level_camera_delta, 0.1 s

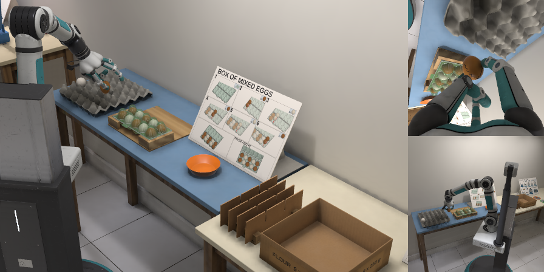R -397 989 2168, 45 87 19, 81 -49 32, 103, tips 0 28 100, 27 -8 151, 44 61 147, -45 61 147, -24 -7 150. Base. Camera 1137, 0 50 87, 100 0 0

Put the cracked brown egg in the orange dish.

R536500460500508500499t500500500i493501498m500499500r500500500l507501498 B500500500
